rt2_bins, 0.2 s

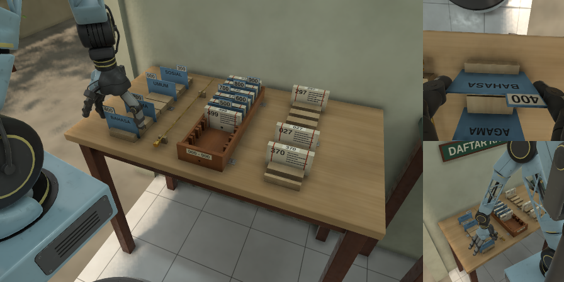R 473 201 75, 0 0 -100, -13 99 0, 121, tips 0 -74 176, 30 113 166, 0 70 179, -30 114 165. Base. Camera -18 -456 613, 65 41 -64, 52 -85 -2

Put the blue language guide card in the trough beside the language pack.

0 128 128 139 128 128 128 77 128 128 128 128 125 130 128 128 128 128 125 130 128 128 128
